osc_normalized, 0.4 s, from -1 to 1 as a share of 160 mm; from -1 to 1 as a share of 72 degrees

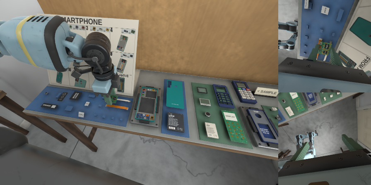R 286 -408 286, 0 0 -100, 0 -100 0, 110. L 459 209 43, -1 1 -100, 99 14 -1, 37. Base. Head 16 50. Camera 215 21 416, 62 18 -77, 27 -96 0

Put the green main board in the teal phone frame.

[0.000, 0.000, 0.000, 0.000, 0.000, 0.000, -1.00, 0.275, -0.649, -0.003, 0.005, 0.004, -0.016, 0.36, 0.000, 0.000, 0.000, 0.000, 0.000]
